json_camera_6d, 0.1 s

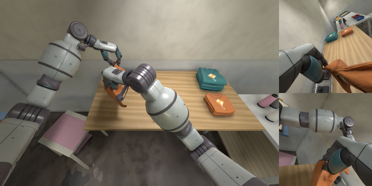R -158 -37 578, -33 39 86, -69 -72 7, 0, tips 20 47 154, 31 65 156, 7 63 153. L -159 -192 709, 17 61 77, -93 36 -9, 2, tips 22 -49 151, 31 -73 154, 6 -71 153. Base. Head 0 48. Camera 673, 0 -67 -74
{"right": {"position": [-0.158, -0.037, 0.578], "rotation": [-0.649, 0.567, -0.506, -0.687, -0.724, 0.070], "gripper": 0.000, "thumb": [0.020, 0.047, 0.154], "index": [0.031, 0.065, 0.156], "middle": [0.007, 0.063, 0.153]}, "left": {"position": [-0.159, -0.192, 0.709], "rotation": [0.331, 0.703, -0.630, -0.929, 0.360, -0.086], "gripper": 0.002, "thumb": [0.022, -0.049, 0.151], "index": [0.031, -0.073, 0.154], "middle": [0.006, -0.071, 0.153]}, "base": [0.000, 0.000, 0.000], "head": [0.000, 0.837]}

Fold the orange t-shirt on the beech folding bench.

{"right": {"position": [-0.150, -0.055, 0.567], "rotation": [-0.669, 0.554, -0.495, -0.675, -0.732, 0.093], "gripper": 0.000, "thumb": [0.025, 0.078, 0.141], "index": [0.028, 0.043, 0.146], "middle": [0.007, 0.056, 0.150]}, "left": {"position": [-0.153, -0.216, 0.690], "rotation": [0.396, 0.681, -0.616, -0.897, 0.430, -0.102], "gripper": 0.000, "thumb": [0.025, -0.071, 0.142], "index": [0.029, -0.055, 0.147], "middle": [0.007, -0.064, 0.150]}, "base": [0.000, 0.000, 0.000], "head": [0.000, 0.837]}
